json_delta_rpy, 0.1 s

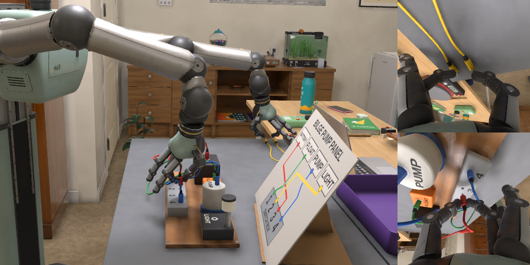R 596 -217 93, -23 24 -94, -71 -70 -1, 5, tips 0 -12 144, 23 78 145, 0 11 146, -23 78 145. L 730 481 26, 19 22 -96, -97 21 -14, 26, tips 0 23 129, 23 -96 135, 0 -21 131, -23 -101 131. Base. Camera 954 -1316 551, -26 92 -28, 96 28 3

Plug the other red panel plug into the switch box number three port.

{"right": {"position": {"x": -0.3, "y": 0.7, "z": 0.4}, "grip": 0.00}, "left": {"position": {"x": -0.3, "y": 0.7, "z": -0.3}}}
